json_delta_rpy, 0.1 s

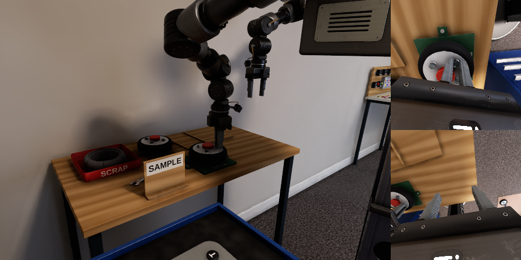R 440 -300 1067, 0 0 -100, -26 -96 0, 70. L 430 17 915, 0 0 -100, -83 56 0, 13. Base. Camera -46 770 1255, 59 -75 -30, -79 -62 1

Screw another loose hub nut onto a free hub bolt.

{"left": {"position": {"x": -0.7, "y": 0.5, "z": -0.1}, "rotation": {"roll": 0.0, "pitch": 0.0, "yaw": -11.0}, "grip": 0.09}}
